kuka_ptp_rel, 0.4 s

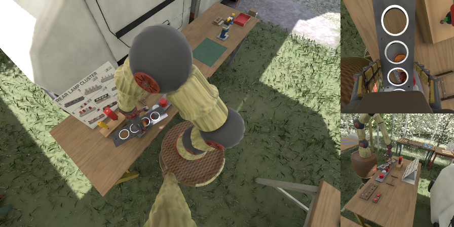R joints -27 -6 43 118 2 25 -60, 350 169 102, -1 1 -100, 100 -7 -1, 99. Torso joints 270. Base. Camera 21 158 897, 31 -24 -92, -60 -80 0

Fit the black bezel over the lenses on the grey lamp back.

PTP_REL {A1 14.70, A2 -0.56, A3 -0.37, A4 0.39, A5 0.26, A6 0.42, A7 -27.93}
GRIP(91.8)
